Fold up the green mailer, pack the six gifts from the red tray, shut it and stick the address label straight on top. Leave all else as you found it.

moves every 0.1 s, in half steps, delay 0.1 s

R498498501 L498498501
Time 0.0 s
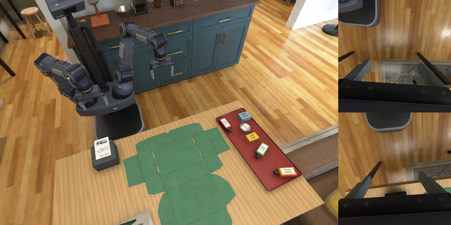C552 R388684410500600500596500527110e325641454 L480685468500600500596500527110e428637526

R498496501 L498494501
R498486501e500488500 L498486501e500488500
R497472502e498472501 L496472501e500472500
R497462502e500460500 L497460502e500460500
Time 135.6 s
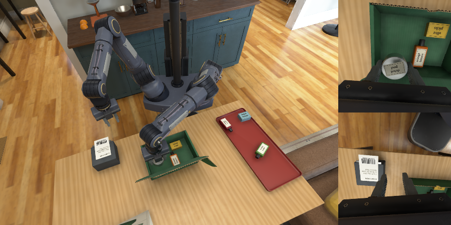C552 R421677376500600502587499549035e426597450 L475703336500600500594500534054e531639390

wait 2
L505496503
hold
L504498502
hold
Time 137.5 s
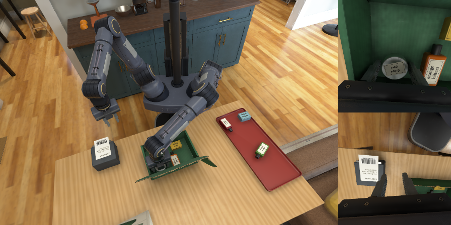C552 R421677376500600502587499549035e426597450 L475725336500600500594500533063e532646387

hold
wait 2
L501476502
L501450502
L501424502e505478509
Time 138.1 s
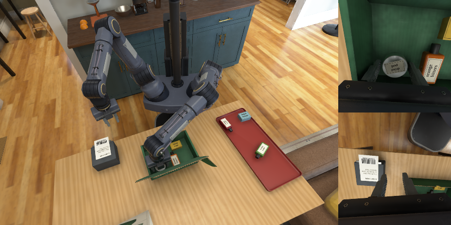C552 R421677376500600502587499549035e426597450 L475722336500600500594500533063e531646387

L505410503499500498495
L509406505
L520412512500504500500
L555442528501514502500
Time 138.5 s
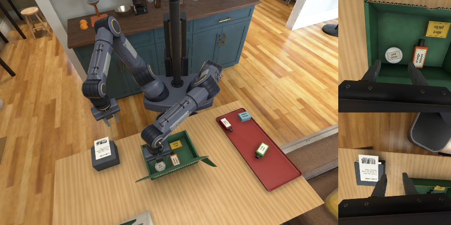C552 R421677376500600502587499549035e426598450 L476703336500600500594500533062e532639390

L593472543500522500500
L614492553500526500500e621444526
L621498559500530500500
L624500560501530502500
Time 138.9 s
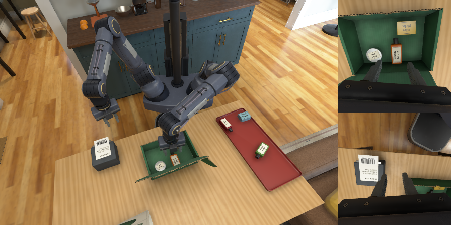C552 R421677376500600502587499549035e426598450 L495698345500600499599500517058e551626395

L627500560503530500500
L625500554502530499500
L627502547502532499500
L627504531502530499500e580486559
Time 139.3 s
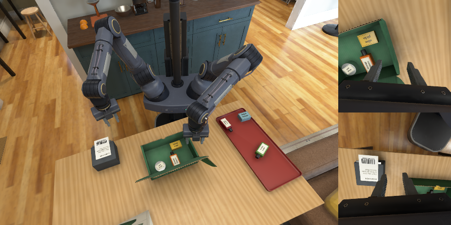C552 R421677376500600502587499549035e426598450 L522698357500600499600500494058e574617408

L629508515500530500500
L631510500500530500500
L633512494502530499500
L633512491502530499500
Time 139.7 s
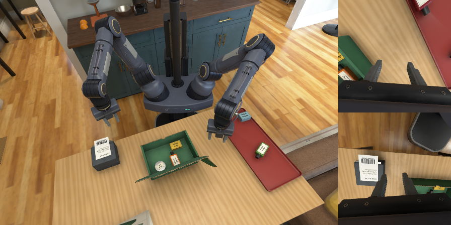C552 R421677376500600502587499549035e426598450 L550700360500600499596500472058e589614420

L636512491500530500500e548514531
L632510492500530500500e546518525
L633512491499530498500e541520519
L633512491499530498500e538522516
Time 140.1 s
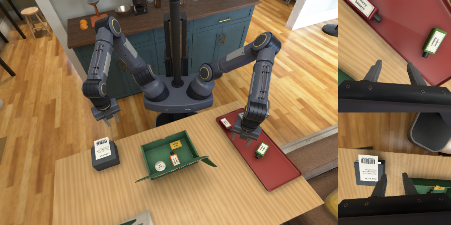C552 R421677376500600502587499549035e426598450 L579702357499600500587501451058e599616427

L630512493500530500500e536526510
L607508494502524499500e531526503
L577506494499518498500
L543502499499510498500
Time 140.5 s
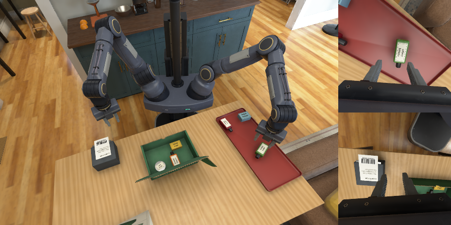C552 R421677376500600502587499549035e426598450 L604705355499600500576501435058e607622430

L514500502
hold
hold
hold
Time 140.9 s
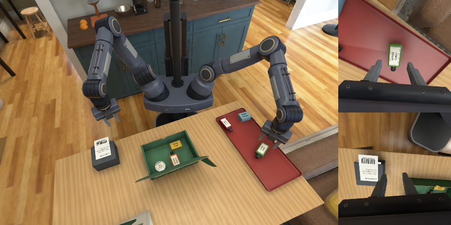C552 R421677376500600502587499549035e426597450 L608705355499600500574500433058e609623430

hold
L496498501
L494498499
hold
hold
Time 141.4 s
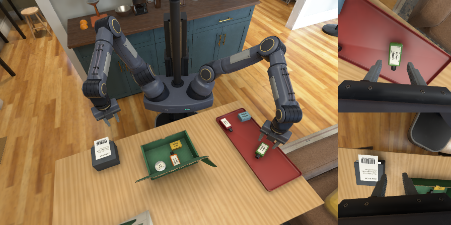C552 R421677376500600502587499549035e426597450 L607705355500600500574500433058e609623430

hold
L500512503
L500528503
L501542502500498500500
L502550499
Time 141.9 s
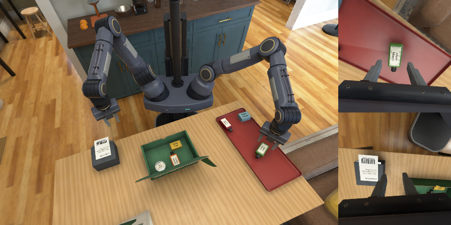C552 R421677376500600502587499549035e426597450 L607708355500600500574500433058e609624429

L500550500
L498546501
L498540501
L498536501499500498476
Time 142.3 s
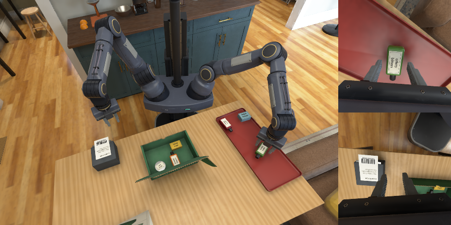C552 R421677376500600502587499549035e426597450 L608719355500600500575500434058e611628426

L500522503
hold
L500500503
hold
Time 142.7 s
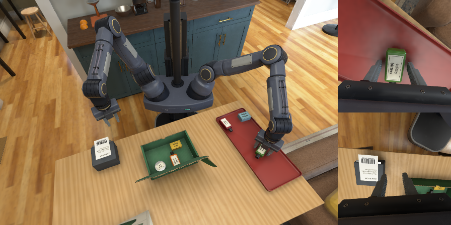C552 R421677376500600502587499549035e426597450 L608724355500600500575500434054e612630425

hold
hold
L500498500500500500493
hold
L498498501500500500504
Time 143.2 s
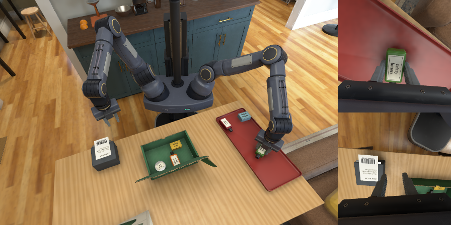C552 R421677376500600502587499549035e426597450 L608724355500600500575500434039e612630425

hold
L500494503
L500476503
L498454501500498500500
L488430502500496500500e490476516
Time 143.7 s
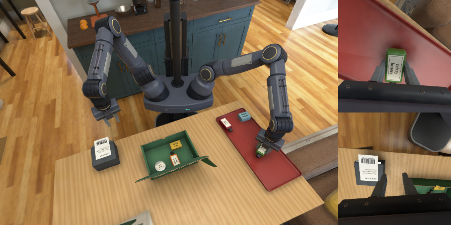C552 R421677376500600502587499549035e426597450 L608721355500600500575500434039e611629425

L473422504500494500500
L437438507500486500500
L398460510500476500500
L376474512500472500500
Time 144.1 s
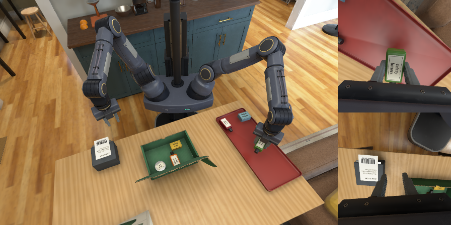C552 R422677376500600502587499549035e426597450 L601709355500600500579500438039e607622429

L369478512501470502500
L372480513501470502500e464484480
L366480512500468500500e463488476
L366480512500468500500
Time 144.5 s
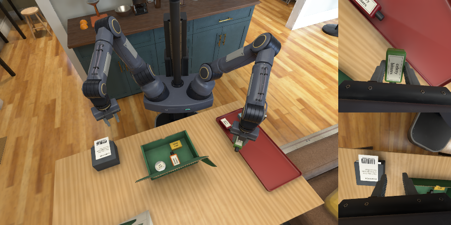C552 R421677376500600502587499549035e426598450 L570704358500600500591500460039e599616426

L369480512500468500500
L369480512498470501500
L369480512500470503500
L365484508501468502500e440506451
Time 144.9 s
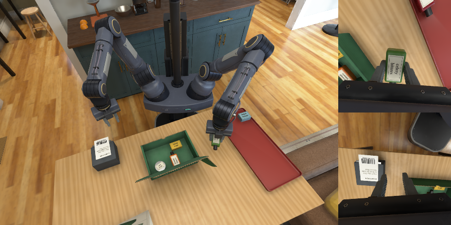C552 R421677376500600502587499549035e426598450 L542700360500600500598500482039e588614419

L370488501500468500500e435512447
L370492494498468501500e424516446
L370496491498470501500e415518448
L368498488498470501500e404522451
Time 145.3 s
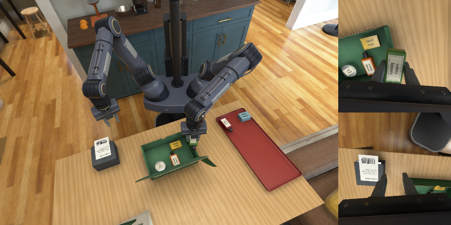C552 R421677376500600502587499549035e426598450 L514698359500600500600500505039e573616409

L368498488498468501500e397526457
L373502489498468501500e396532466
L382506490498472501500e399534473
L425518493498482501500
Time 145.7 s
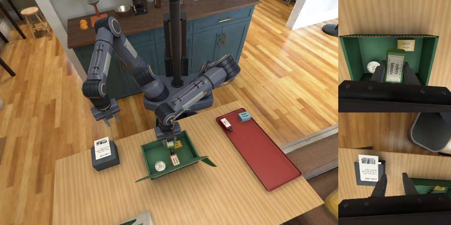C552 R421677376500600502587499549035e426598450 L485698356501600500596499528039e552622399

L470528498
L497520500
hold
hold
